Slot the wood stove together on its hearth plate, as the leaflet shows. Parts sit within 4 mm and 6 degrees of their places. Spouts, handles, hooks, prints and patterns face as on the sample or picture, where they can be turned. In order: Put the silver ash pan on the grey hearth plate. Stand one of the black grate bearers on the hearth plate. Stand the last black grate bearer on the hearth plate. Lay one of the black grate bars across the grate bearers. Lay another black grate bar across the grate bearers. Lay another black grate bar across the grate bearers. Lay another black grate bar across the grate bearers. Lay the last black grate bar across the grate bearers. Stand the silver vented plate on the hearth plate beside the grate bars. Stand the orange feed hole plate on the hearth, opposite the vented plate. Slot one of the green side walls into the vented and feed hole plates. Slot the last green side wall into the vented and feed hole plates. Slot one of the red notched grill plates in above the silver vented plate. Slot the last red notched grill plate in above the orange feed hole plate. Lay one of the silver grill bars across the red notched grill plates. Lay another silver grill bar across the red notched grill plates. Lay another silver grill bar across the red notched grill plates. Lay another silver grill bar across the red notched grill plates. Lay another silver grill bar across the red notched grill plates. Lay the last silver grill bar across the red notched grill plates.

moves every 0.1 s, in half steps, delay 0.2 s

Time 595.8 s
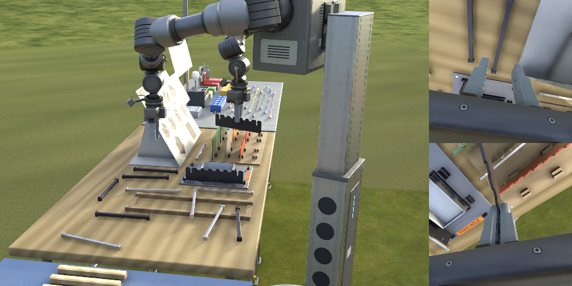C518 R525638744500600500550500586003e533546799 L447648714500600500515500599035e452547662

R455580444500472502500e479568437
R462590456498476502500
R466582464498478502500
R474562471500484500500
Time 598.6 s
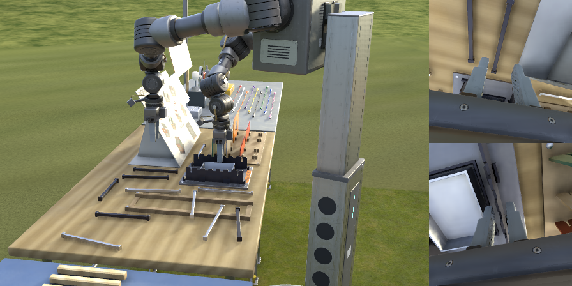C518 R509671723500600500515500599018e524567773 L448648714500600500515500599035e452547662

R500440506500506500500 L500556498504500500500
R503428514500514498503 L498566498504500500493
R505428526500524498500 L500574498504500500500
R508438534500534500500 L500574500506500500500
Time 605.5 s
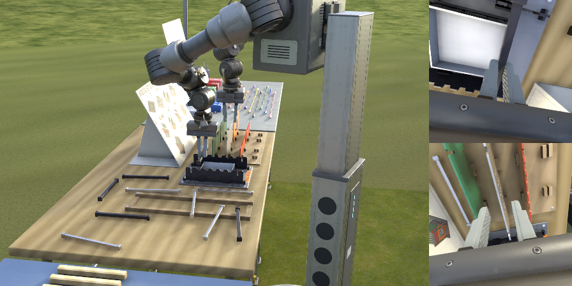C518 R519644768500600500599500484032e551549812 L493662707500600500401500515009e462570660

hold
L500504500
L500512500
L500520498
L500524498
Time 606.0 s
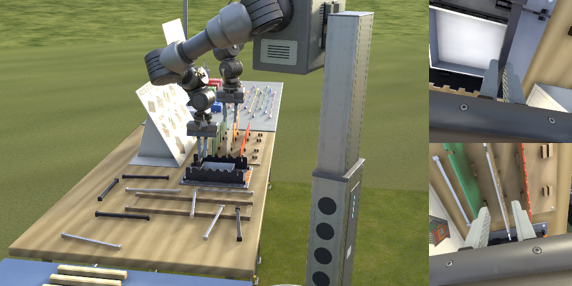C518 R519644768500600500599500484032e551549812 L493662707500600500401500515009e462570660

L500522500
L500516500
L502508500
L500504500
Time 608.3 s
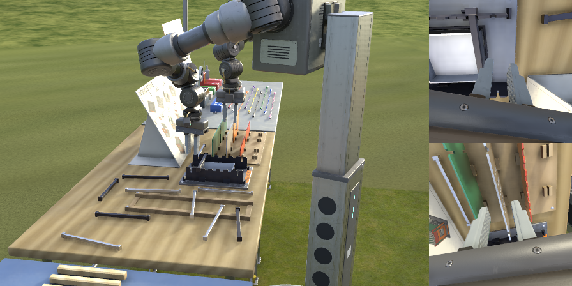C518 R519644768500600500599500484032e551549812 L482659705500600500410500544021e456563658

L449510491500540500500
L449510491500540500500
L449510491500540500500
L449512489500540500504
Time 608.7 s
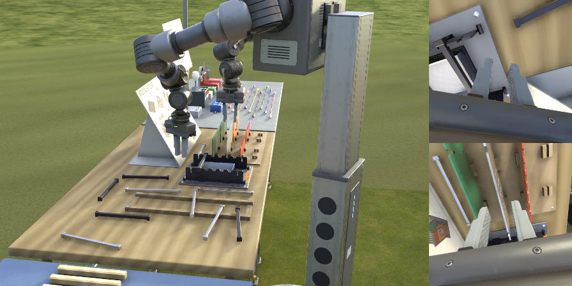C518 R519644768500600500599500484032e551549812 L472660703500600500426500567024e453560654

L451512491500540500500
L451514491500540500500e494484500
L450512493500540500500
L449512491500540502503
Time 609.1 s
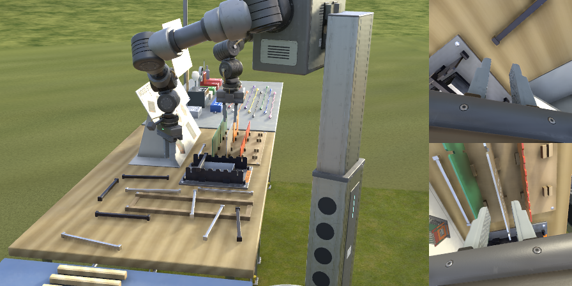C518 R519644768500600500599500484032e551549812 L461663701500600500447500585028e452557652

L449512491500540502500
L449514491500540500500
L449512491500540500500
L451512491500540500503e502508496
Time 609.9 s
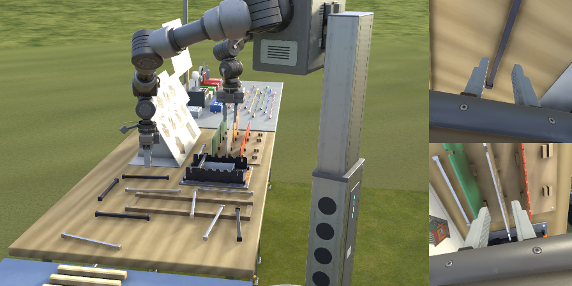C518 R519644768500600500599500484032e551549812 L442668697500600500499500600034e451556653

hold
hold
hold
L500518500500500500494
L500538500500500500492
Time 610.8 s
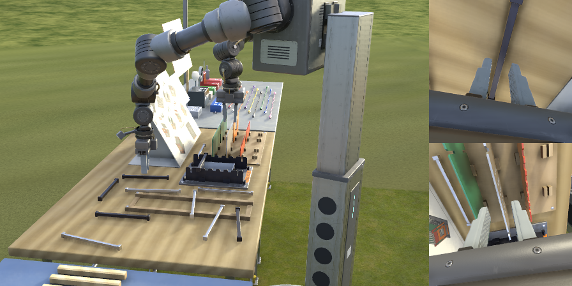C518 R519644768500600500599500484032e551549812 L440674697500600500504500600026e454561656

hold
L500504498
L500500500
L500500500500500500474
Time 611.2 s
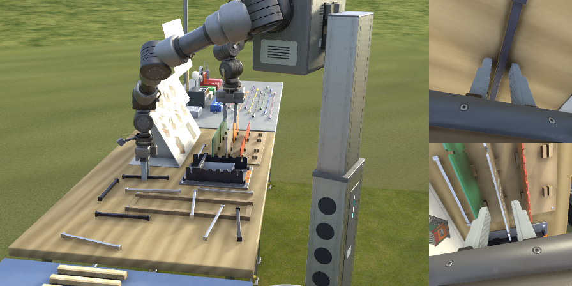C518 R519644768500600500599500484032e551549812 L440680696500600500504500600026e457565657

hold
hold
hold
hold
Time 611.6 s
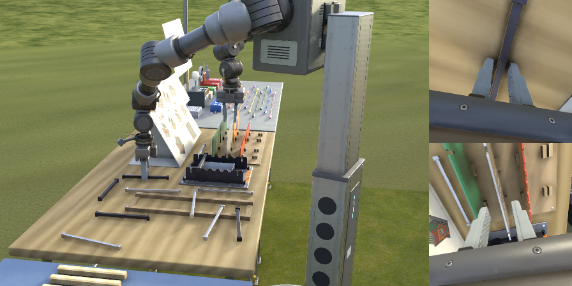C518 R519644768500600500599500484032e551549812 L440680697500600500504500600015e457565657

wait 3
L500482500
L504462500500498500500
L514444503500490500500
L530440504500478500500
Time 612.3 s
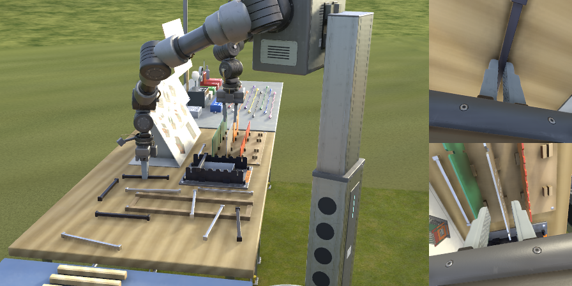C518 R519644768500600500599500484032e551549812 L440679696500600500504500600009e456565656

L544448506500468500500
L554460507500462498500
L559470509500460498500
L559474509498460500500e500498498
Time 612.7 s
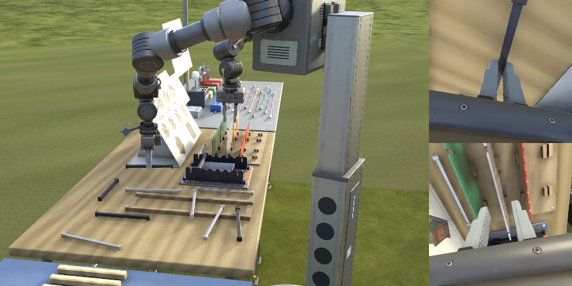C518 R519644768500600500599500484032e551549812 L445668697499600500491499600009e451557652

L561476509500460500500e500498502
L559476509500460500500
L558478507500460498500
L558482507500460498500
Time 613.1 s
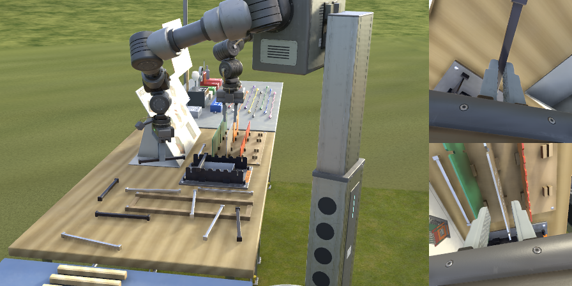C518 R519644768500600500599500484032e551549812 L457663699499600500464500593009e451557650

L558486507500458500500
L559488509500458500500
L559492509500460500500
L559494509500460500500
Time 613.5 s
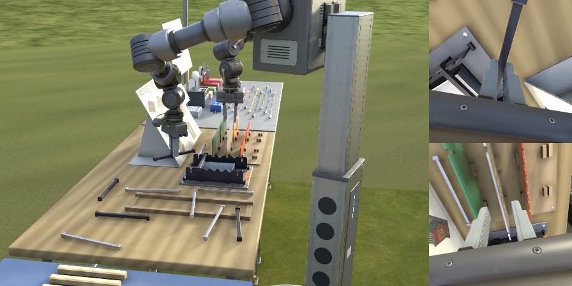C518 R519644768500600500599500484032e551549812 L468659701500600500439500579009e452559651

L559498509500460500500
L559498509500460498500
L559500509500460498500e517512527
L558500507500458500500e518502535
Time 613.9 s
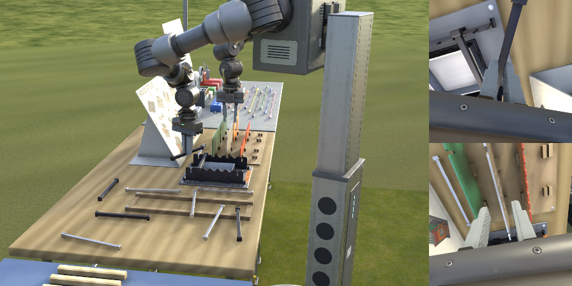C518 R519644768500600500599500484032e551549812 L480658703499600500419499559009e455563654

L556504507500460500500e520504535
L557510509500460500500
L548518507500466500500
L536518504500474500500
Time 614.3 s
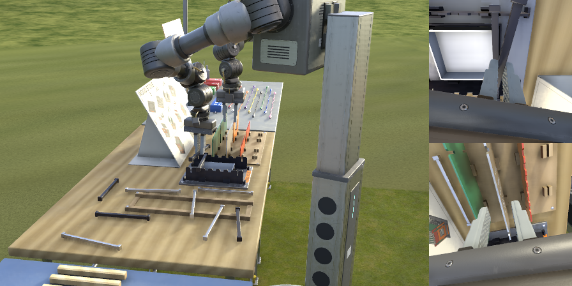C518 R519644768500600500599500484032e551549812 L492658704500600500406500533009e458565660

L520512501
hold
L502500500500498500500
hold
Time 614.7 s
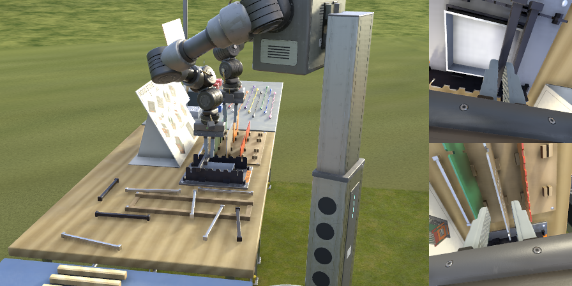C518 R519644768500600500599500484032e551549812 L499662706500600500401500516009e463570663

hold
hold
L500508500
L500518498
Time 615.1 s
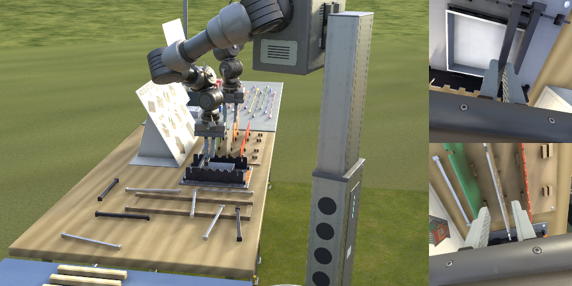C518 R519644768500600500599500484032e551549812 L500662706500600500401500515009e463570663

L500524498
L500522498
L500520500
L500514500
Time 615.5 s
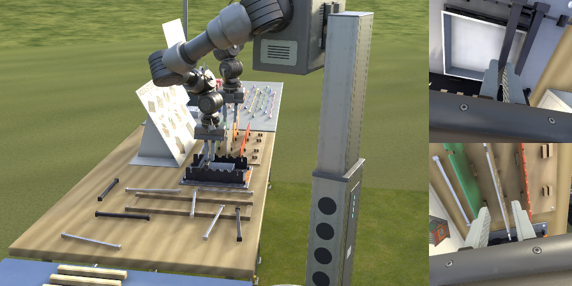C518 R519644768500600500599500484032e551549812 L499665705500600500401500515009e464572663

L500506500
hold
hold
L500502500500500500510
L500502500500500500507
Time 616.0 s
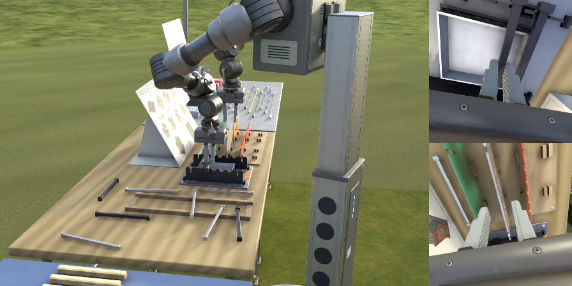C518 R519644768500600500599500484032e551549812 L500668705500600500401500515009e465574662

hold
hold
hold
hold
L502482500
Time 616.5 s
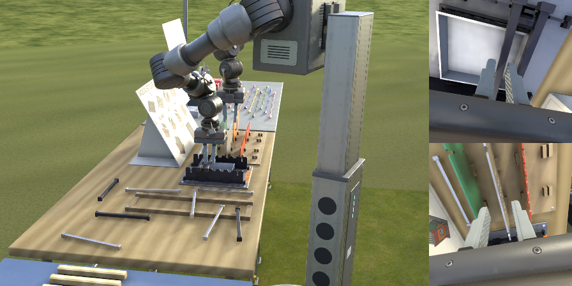C518 R519644768500600500599500484032e551549812 L499668705500600500401500515016e465574662

L498464498
L479452491
L459452482500500500503e461452482
L432470470e452450463
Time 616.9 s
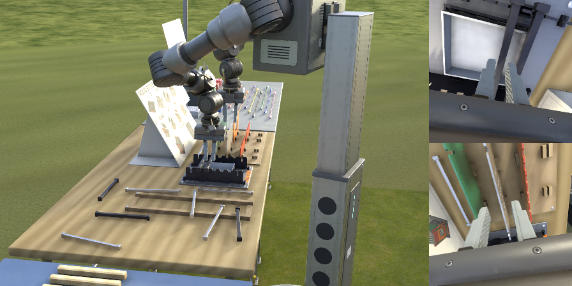C518 R519644768500600500599500484032e551549812 L499664705500600500401500515016e464572662

L412488461500500500505
L399500455
L395502456
L395506456
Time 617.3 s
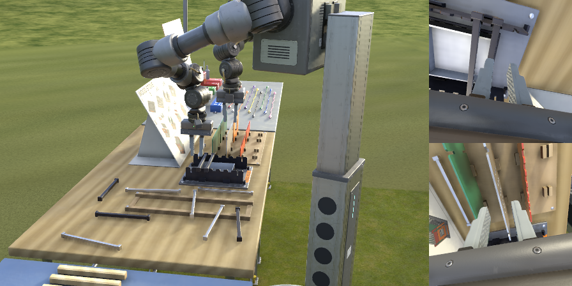C518 R519644768500600500599500484032e551549812 L485658699499600500401499515021e456564655

L397508455500500500504
L399512455
L400516457e483482453
L399518455
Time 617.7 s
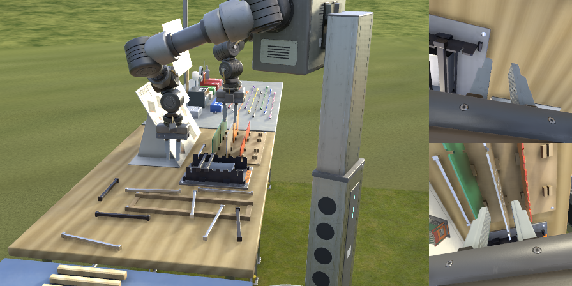C518 R519644768500600500599500484032e551549812 L464660690500600500401500515025e449560641

L400516457500500500504
R500500500 L397516455
L397516455
L399516455
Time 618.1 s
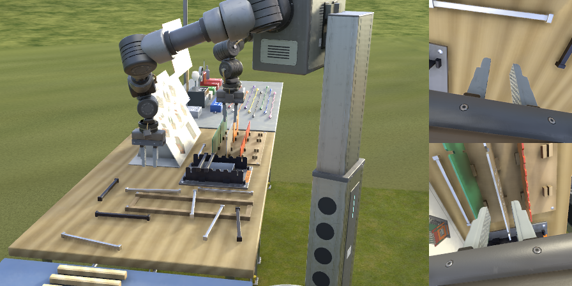C518 R519644768500600500599500484032e551549812 L444663681500600500401500515029e447557633

L399516455500500502504
L410514461
L420512466
L439508475
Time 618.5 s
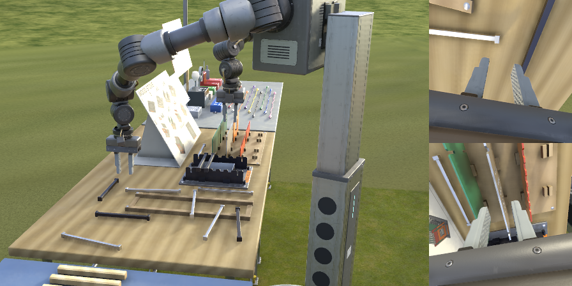C518 R519644768500600500599500484032e551549812 L423667672500600500401500515033e447558630

L457506482
L479504491
hold
L500500500
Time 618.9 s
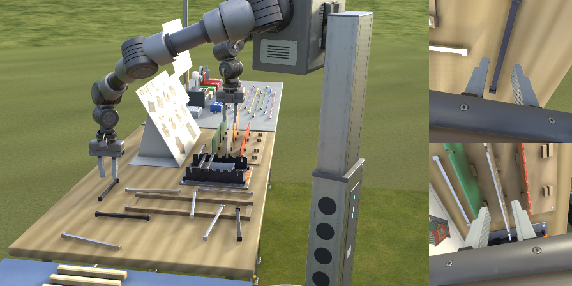C518 R519644768500600500599500484032e551549812 L412668667500600500401500515033e448560634

L500500500500500500500
hold
hold
L502518500500500500495
L502538500500500500493
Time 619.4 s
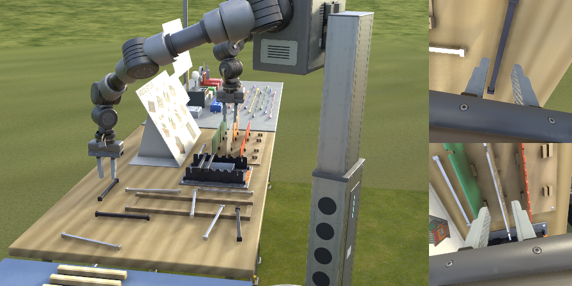C518 R519644768500600500599500484032e551549812 L412669667500600500401500515033e448560635

L502548500
L500542500
L500534500
L500526500
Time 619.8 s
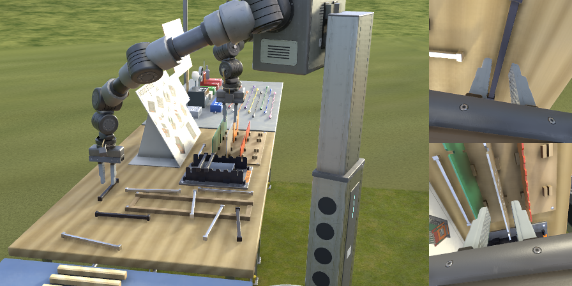C518 R519644768500600500599500484032e551549812 L412675667500600500401500515026e451565639

hold
L500504500
hold
L500500500500500500474
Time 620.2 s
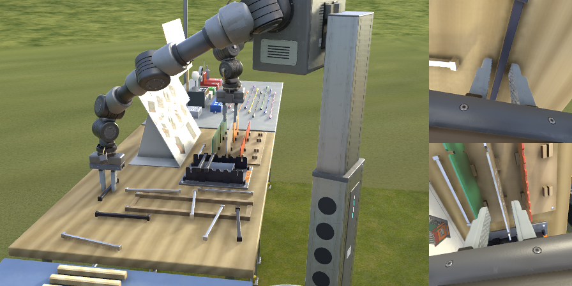C518 R519644768500600500599500484032e551549812 L412680667500600500401500515026e456571645

hold
hold
hold
hold
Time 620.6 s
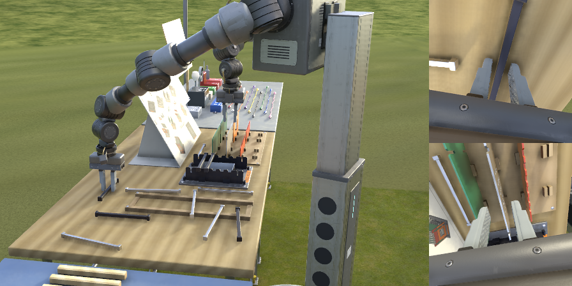C518 R519644768500600500599500484032e551549812 L412680667500600500401500515018e456571645

hold
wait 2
L500482500
L504462500
L520444507e453438436
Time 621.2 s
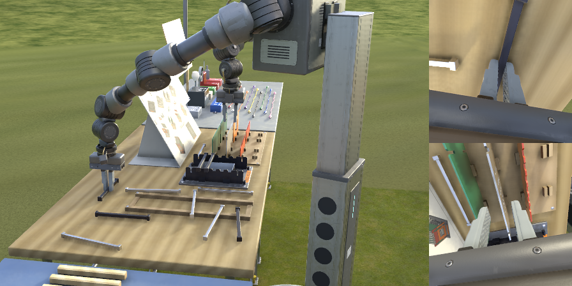C518 R519644768500600500599500484032e551549812 L412680667500600500401500515009e456571645

L545442516e459440438
L574452528e473456449
L596464537e484472465
L608476542
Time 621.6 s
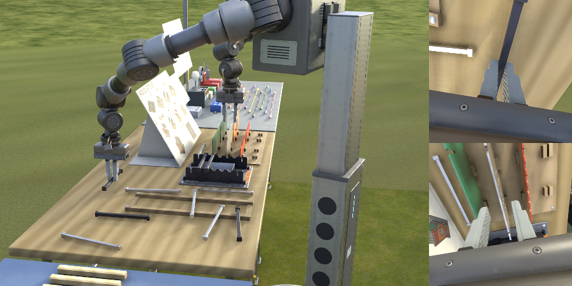C518 R519644768500600500599500484032e551549812 L417670669499600500401499515009e448561634

L611478544
L613480544
L613480544
L613480544
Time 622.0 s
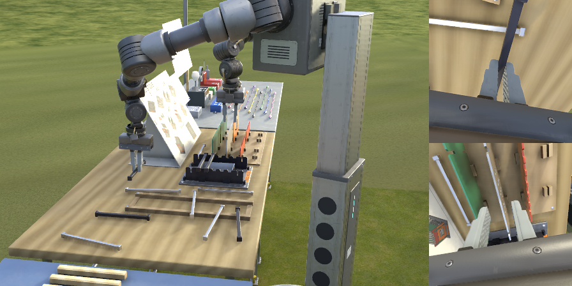C518 R519644768500600500599500484032e551549812 L439665677499600500401499515009e446558629

L610480542
L610480542e513510549
L610482542e517510559
L608484542e522514565
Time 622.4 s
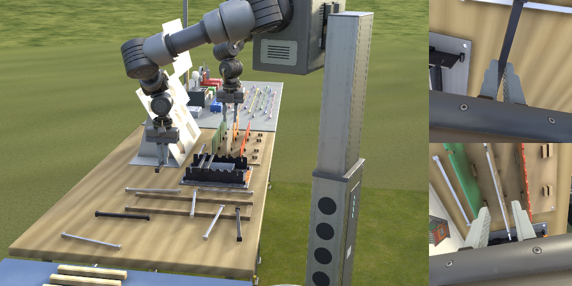C518 R519644768500600500599500484032e551549812 L461661686500600500401500515009e448560634

L613488544e530520570
L613492544e536524576
L611498544e541514586
L602508541e545508588
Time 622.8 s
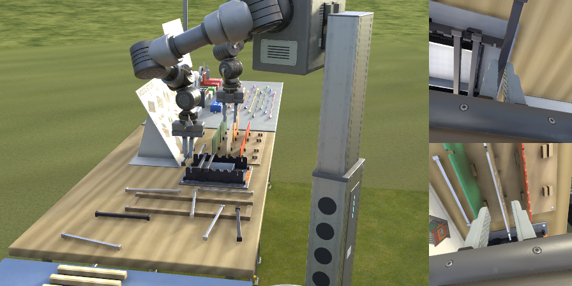C518 R519644768500600500599500484032e551549812 L483658695500600500401500515009e452563647

L588514535e546512574
L567518524e541520550
L545516516
L520510507
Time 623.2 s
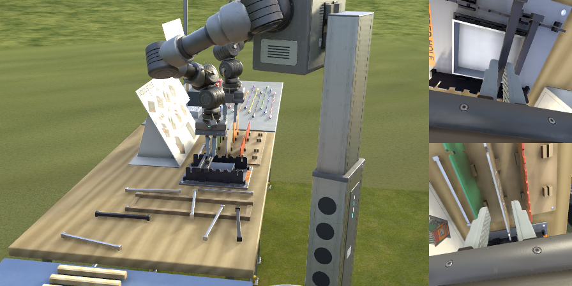C518 R519644768500600500599500484032e551549812 L502660703500600500401500515009e461566664

L506502502
hold
L500498500
hold
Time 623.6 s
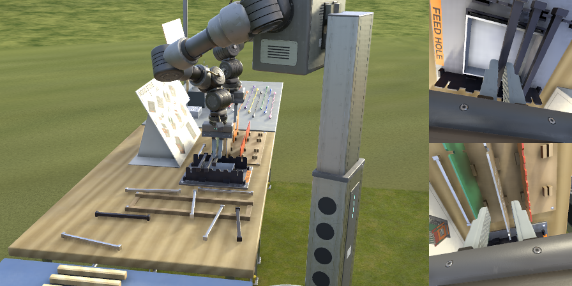C518 R519644768500600500599500484032e551549812 L507662705500600500401500515009e465569668

L500504500
L500514502
L502522502
L502524500
L500522500
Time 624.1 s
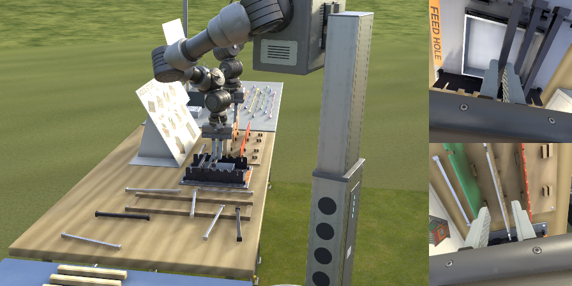C518 R519644768500600500599500484032e551549812 L506664705500600500401500515009e465569668

L500518500
L500510500
hold
hold
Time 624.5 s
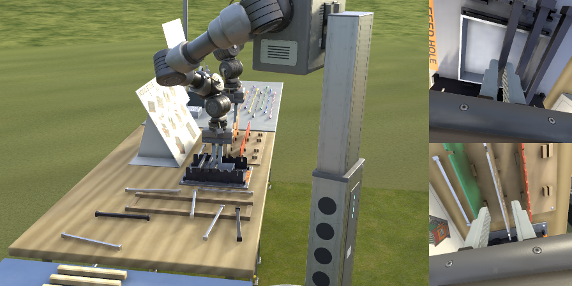C518 R519644768500600500599500484032e551549812 L507668705500600500401500515009e467572667

hold
L500502500500500500510
L500502498500500500507
hold
hold
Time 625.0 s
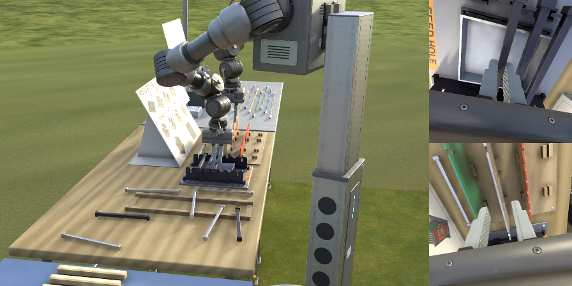C518 R519644768500600500599500484032e551549812 L507668705500600500401500515018e467572667

hold
hold
L500482500
L500464498
L497452480
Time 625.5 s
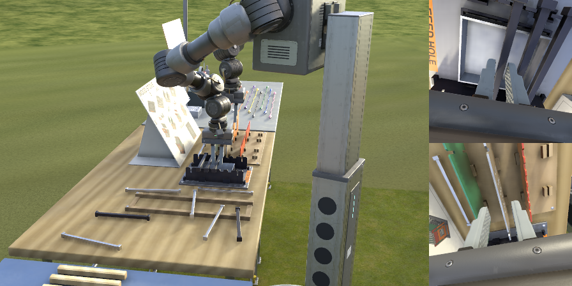C518 R519644768500600500599500484032e551549812 L507668705500600500401500515016e467573667

L496454456500498500503
L492468426500496500500e462470466
L489486404500496500500e457470454
L488498390500496500500e458484436
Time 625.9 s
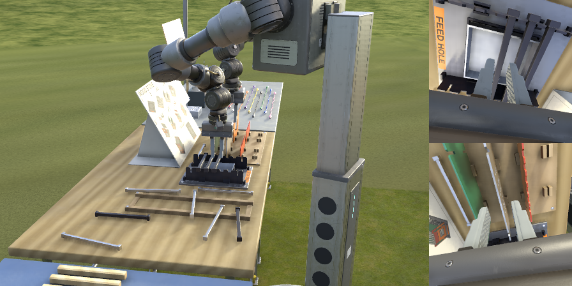C518 R519644768500600500599500484032e551549812 L506659699500600500401500514019e463569665

L490502388500496500503e466502422
L496504386498496500500
L500508388498496500500
L506510390500496500500
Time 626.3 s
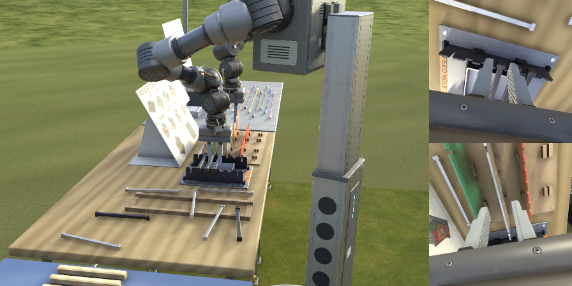C518 R519644768500600500599500484032e551549812 L504659678499600501401499512022e455565653

L510512389500496498504
L514512387500496500500
L516512389500496500500
L520512391500496500500
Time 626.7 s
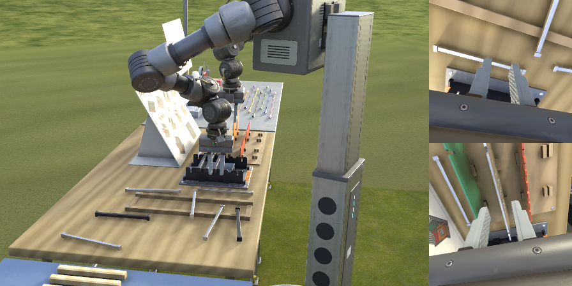C518 R519644768500600500599500484032e551549812 L506661655500600500400500509026e452569633

L522514391500494500504
L528514392
L532512392500496500500
L536512396500496498500
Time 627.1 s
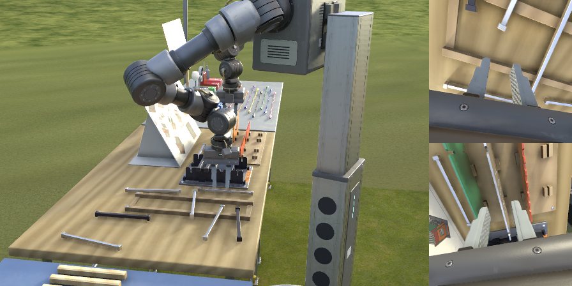C518 R519644768500600500599500484032e551549812 L510663633500600500400500505030e455573607

L539510398500496500503
L535510406502496500500
L530508416502496502500
L521506441
